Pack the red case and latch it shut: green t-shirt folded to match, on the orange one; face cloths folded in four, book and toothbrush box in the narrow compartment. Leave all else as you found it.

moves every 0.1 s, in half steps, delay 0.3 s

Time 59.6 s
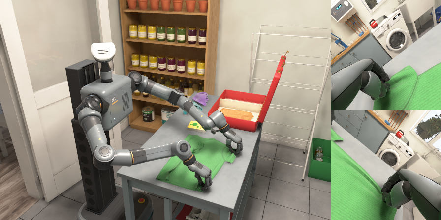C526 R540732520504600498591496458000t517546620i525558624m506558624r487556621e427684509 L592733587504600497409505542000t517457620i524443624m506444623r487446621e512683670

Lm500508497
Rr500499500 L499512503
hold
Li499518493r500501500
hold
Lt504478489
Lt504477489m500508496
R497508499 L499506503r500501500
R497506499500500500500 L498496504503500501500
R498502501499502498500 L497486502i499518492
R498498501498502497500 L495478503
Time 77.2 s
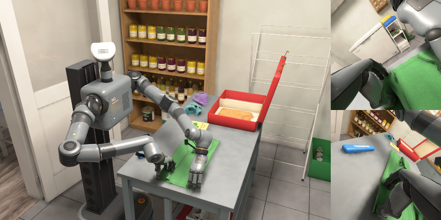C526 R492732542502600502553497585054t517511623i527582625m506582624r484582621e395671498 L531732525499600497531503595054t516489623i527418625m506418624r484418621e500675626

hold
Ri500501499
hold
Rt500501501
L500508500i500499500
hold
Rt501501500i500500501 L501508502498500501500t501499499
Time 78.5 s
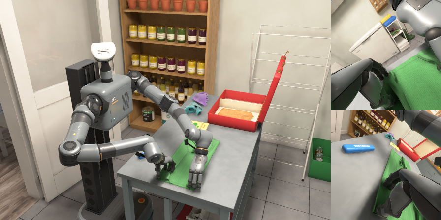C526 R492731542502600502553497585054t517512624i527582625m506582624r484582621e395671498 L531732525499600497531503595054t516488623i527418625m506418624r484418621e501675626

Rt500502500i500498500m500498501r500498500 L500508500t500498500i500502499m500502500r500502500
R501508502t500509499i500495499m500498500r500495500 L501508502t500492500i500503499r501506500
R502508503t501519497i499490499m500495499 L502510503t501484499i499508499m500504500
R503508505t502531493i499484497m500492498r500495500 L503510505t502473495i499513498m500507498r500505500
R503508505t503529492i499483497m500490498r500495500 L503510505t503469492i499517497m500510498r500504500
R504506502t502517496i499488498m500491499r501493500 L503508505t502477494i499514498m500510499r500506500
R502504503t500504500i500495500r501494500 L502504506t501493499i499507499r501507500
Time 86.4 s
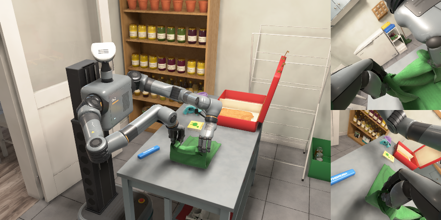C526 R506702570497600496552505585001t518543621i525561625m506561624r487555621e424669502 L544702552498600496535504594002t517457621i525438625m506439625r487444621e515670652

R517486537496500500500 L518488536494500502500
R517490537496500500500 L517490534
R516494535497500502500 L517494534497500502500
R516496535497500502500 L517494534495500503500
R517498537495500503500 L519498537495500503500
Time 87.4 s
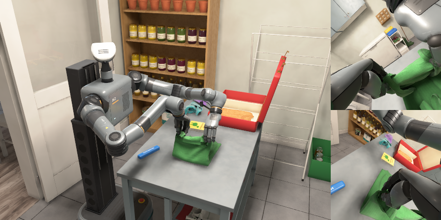C526 R514698587493599488551514585001t518543621i525561624m506561624r487555621e442668511 L552698569496599487534513593002t517457621i525438625m506439625r487444621e516672666

R523520542495500503500 L523520542492500503500
R523524542493500504500 L523524542492500503500e495510532
R522526541492500503500 L522526541492500503500
R519526537492500503500 L519526537492500503500
R517528534493500504500 L517528534492500503500
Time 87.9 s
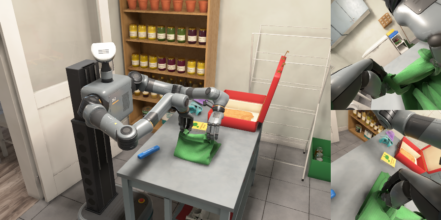C526 R520702598489598483550520584001t518543621i525561624m506560624r487555621e453666520 L558702579494598481534520592002t517457621i525438624m506439625r487444621e515676674

R516526528493500504500 L516526528493500504500
R514526525494500502500 L515526524495500503500
R512526523494500502500 L511526521494502502500
R512526523495500503500 L511528521494502502500
R511526521495500503500 L511526521492500503500
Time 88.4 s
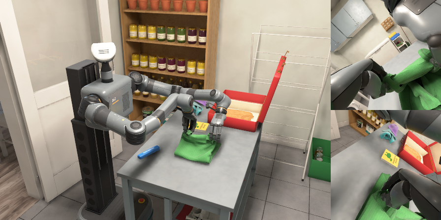C526 R525709607485596476550528582001t518543621i525561624m506560624r487555621e461666531 L562709589491596474533527590002t517457621i525438624m506439625r487444621e513679680

R510528520495500503500 L510528520
R509530518495500503500 L510530515494500502500
R508530516495500503500 L509530513494500502500
R506530513494500502500 L509530513495500503500
R504528509496500500500 L507528510495500503500
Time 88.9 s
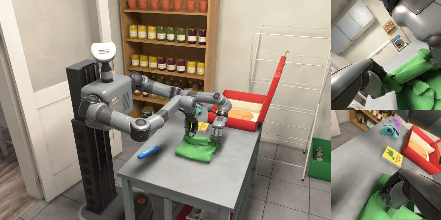C526 R528717613482594471549534581001t518543621i525560624m506560624r487555621e465667539 L565716594489594469533533589001t517457621i525438624m506439625r487444621e511683681

R503518505 L503518505
hold
hold
L497500499
hold
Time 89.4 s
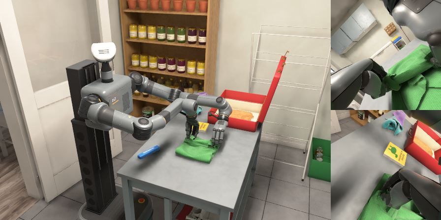C526 R529723615481593468548537579001t518543621i525560624m506560624r487555621e467669545 L567723596487593464532538587001t517456621i525438624m506439625r487444621e510686680

hold
hold
hold
R497500499498500501500
hold
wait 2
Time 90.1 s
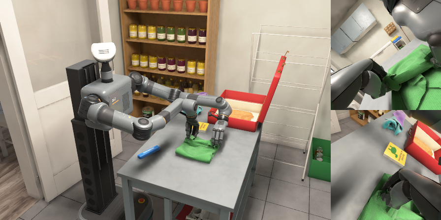C526 R529723615481593468548537579001t518543621i525560624m506560624r487555621e467669545 L567723596487593465532538587001t517456621i525438624m506439625r487444621e510686681

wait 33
L501500502
R501498502t502520491i499484494m500492497 L502498503t503481491i499516494
R502498503501500502500t502513495i499488496m500494498r500501500 L502498503t502487494i499513496m500507497r500499500
R503498505t500499500i500496499m500499500r500505500 L503498505t501501500i500505499m500502499r500495500
R503498505t499489502i500503500m500503500r499508500 L502498506t500512502i500499500m500498500r499492500
R504498507i500501500m500501500r500505500 L503498508t500511502i500499500m500499500r500495500
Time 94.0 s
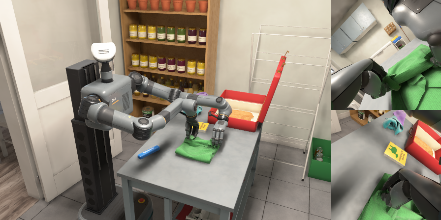C526 R529723615481593467548538579001t518543621i525560624m506560624r487555621e467669545 L567723597487593465532538587001t517457621i525438624m506439625r487444621e510686681

R503498508t500485501i501507500m500506500r499507500 L503498508t500515502i501494500m500494500r499493500
R503498508t500494500i500503500m500502500r500503500 L504498507t500506501i500498500m500498500r500498500
R504498507t500493500i501507500m500507500r499507500 L504498507t500507500i501494500m500494500r499494500
R504498507t500498500i500503500m500503500r500503500 L503498508t500501500i500498500m500498500r500498500
R503498508502500499500t500494500i501506500m500507500r499506500 L504498509t500506500i501494500m500493500r499493500
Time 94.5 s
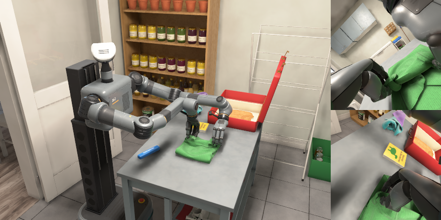C526 R530723617480593468548538579015t517531623i525563624m506563624r486563621e468669547 L568723598487593465532538587016t517469623i525437625m506437625r486437621e510685681

R504498509t500497500i500502500m500503500r500503500 L504498509t500501500i500498500m500498500r500498500
R505498508t500495500i500505500m500505500r500505500 L504498509t500505500i500495500m500495500r500495500
R505498508i500503500 L504498509t500502500i500498500m500499500r500499500
R505498511502498499500t500496500i500504500m500503500r500504500 L505498511502500499500t500505500i500496500m500496500r500496500
R506496513m500502500 L506498513t500502500i500498500m500498500r500498500
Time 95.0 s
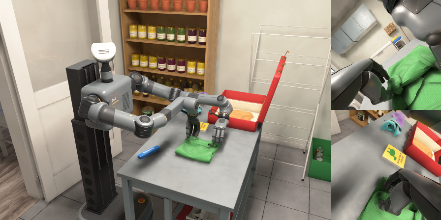C526 R531722619480593468548537580031t517523623i526570624m506571624r485571621e469669549 L569722600487593465532538587030t517477624i526430625m506430625r485430621e510685682

R506496513502500499500t500497500i500503500m500503500r500503500 L506496513503500498500t500504500i500496500m500496500r500496500
R507498515503502498500t500497500i500503500m500503500 L507496515t500502500i500498500m500498500
R508498516r500502500 L507498515504500500500t500503500i500497500m500497500r500497500
R507496515503500498500 L507498515
Rm500501500
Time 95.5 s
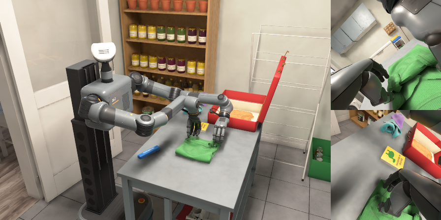C526 R533722622481593469547536580040t517519623i526575624m506575624r485575621e470668552 L570722604488593466532536587038t516481624i526426625m506426625r485426621e510684683

hold
R500500500
hold
R500496500 L501496502502500499500
R497482499502506499500 L507482503503498498500e506482506
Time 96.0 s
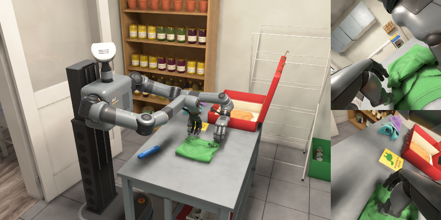C526 R534721625482594471548534581044t517517623i526577624m506578624r485577621e470668554 L571721607488594468532534588044t516483624i526423625m506423625r485423621e511683683

R497466499504514495500 L512466507508498497500e509472506
R498460497506518494500 L513458508509496496500
R497462495507518496500 L512462507509496496500
R498468494507520496500e496488476 L513466508508494497500
R498474497504522495500 L513474508508494497500
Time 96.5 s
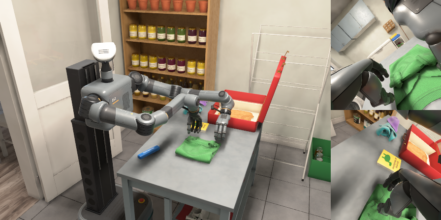C526 R534717625482595473553532579044t517517623i526577624m506578624r485577621e470667552 L573718607490595470532531589044t516483624i526423625m506423625r485423621e512680684

R498480494504522495500 L513478508508494497500
R497482492504524495500 L511482510511494498500
R496486486504526495500 L510486508511492498500
R495486484503526493500 L510486508508492497500
R497488481503528493500 L511488510508490497500
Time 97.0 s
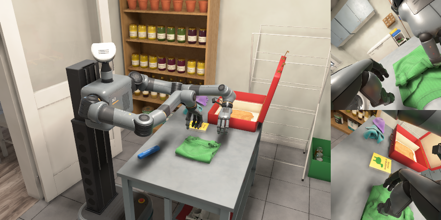C526 R533709624483597482568525569044t517517623i526577624m506578624r485577621e468665546 L577709610494597478528523593044t516483624i526423625m506423625r485423621e513675685

R497488481503530493500 L509488511511490498500
R496490479503532493500 L508488509511490498500
R496490476503532493500 L509488506508490497500
R496490476503532493500 L510490508508488497500
R498490475501532494500 L508492509509488499500
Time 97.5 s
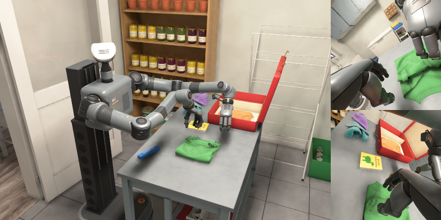C526 R533706620485598490585519550044t517517623i526577624m506578624r485577621e466666540 L579706613497599486520514597044t516483624i526423625m506423625r485423621e514672686

R498494478501532494500 L507492507509490499500
R499494477501532494500 L509492506506490498500
R500494478502532496500 L506494506506488498500
R502496482501532497500 L506496506507488500500
R503498486501530497500 L505498504507490500500
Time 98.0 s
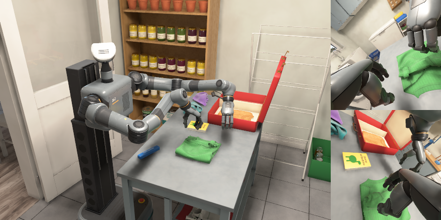C526 R532703614489599496597512522044t517517623i526577624m506578624r485577621e463667535 L582703615499600494510506599044t516483624i526423625m506423625r485423621e514670688

R504498488499528498500e503496505 L505498504504492500500
R505500490499528498500e505494508 L504498502504492500500
R508500490499528498500e507496510 L501500502504492500500
R508500490499528498500 L501500502504494500500
R508500490500528500500 L503500501504494500500
